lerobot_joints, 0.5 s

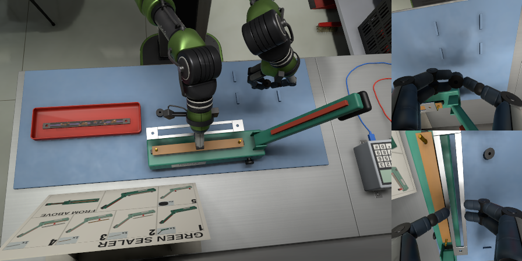R joints -22 20 84 -14 -67 -158, 617 -33 977, -2 0 -100, -100 -2 2, 23, tips 0 -20 129, 12 20 131, -12 20 131. L joints -15 10 103 -42 -108 -104, 514 176 1007, -1 0 -100, 23 97 -1, 16, tips 0 18 129, 12 -16 130, -12 -15 130. Torso joints 757. Base. Camera 877 -109 1756, -31 9 -95, 10 99 6
{"right_j1.pos": -21.8, "right_j2.pos": 19.6, "right_j3.pos": 84.2, "right_j4.pos": -14.1, "right_j5.pos": -67.1, "right_j6.pos": -158.0, "right_grip.pos": 18, "right_thumb_x.pos": 0.0, "right_thumb_y.pos": -20.2, "right_thumb_z.pos": 129.1, "right_index_x.pos": 11.5, "right_index_y.pos": 20.0, "right_index_z.pos": 130.6, "right_middle_x.pos": -11.5, "right_middle_y.pos": 20.0, "right_middle_z.pos": 130.8, "left_j1.pos": -15.2, "left_j2.pos": 9.6, "left_j3.pos": 103.0, "left_j4.pos": -42.3, "left_j5.pos": -108.5, "left_j6.pos": -103.6, "left_grip.pos": 13, "left_thumb_x.pos": 0.0, "left_thumb_y.pos": 17.7, "left_thumb_z.pos": 129.3, "left_index_x.pos": 11.5, "left_index_y.pos": -15.9, "left_index_z.pos": 129.7, "left_middle_x.pos": -11.5, "left_middle_y.pos": -14.6, "left_middle_z.pos": 129.8, "t1.pos": 756.8, "forward.pos": 0.0, "left.pos": 0.0, "turn_left.pos": 0.0}

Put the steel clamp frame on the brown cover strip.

{"right_j1.pos": -20.9, "right_j2.pos": 25.5, "right_j3.pos": 74.5, "right_j4.pos": -14.0, "right_j5.pos": -62.5, "right_j6.pos": -157.9, "right_grip.pos": 6, "right_thumb_x.pos": 0.0, "right_thumb_y.pos": -9.3, "right_thumb_z.pos": 123.6, "right_index_x.pos": 11.5, "right_index_y.pos": 11.9, "right_index_z.pos": 127.0, "right_middle_x.pos": -11.5, "right_middle_y.pos": 12.0, "right_middle_z.pos": 127.1, "left_j1.pos": -15.2, "left_j2.pos": 9.6, "left_j3.pos": 103.2, "left_j4.pos": -42.3, "left_j5.pos": -108.5, "left_j6.pos": -103.7, "left_grip.pos": 1, "left_thumb_x.pos": 0.0, "left_thumb_y.pos": 10.3, "left_thumb_z.pos": 125.9, "left_index_x.pos": 11.5, "left_index_y.pos": -8.8, "left_index_z.pos": 126.6, "left_middle_x.pos": -11.5, "left_middle_y.pos": -9.6, "left_middle_z.pos": 127.7, "t1.pos": 756.9, "forward.pos": 0.1, "left.pos": -0.1, "turn_left.pos": 0.0}
